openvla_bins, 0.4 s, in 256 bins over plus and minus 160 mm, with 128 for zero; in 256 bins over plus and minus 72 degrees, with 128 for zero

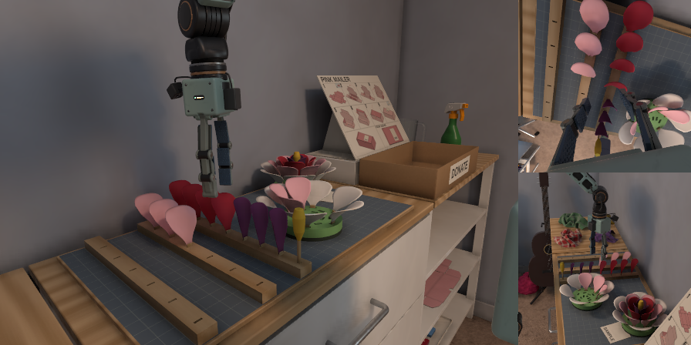R -77 14 625, 6 97 24, 26 -24 93, 66. Base. Camera 1108, -3 -97 -25

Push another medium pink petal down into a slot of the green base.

78 135 121 130 171 140 122 128 128 128
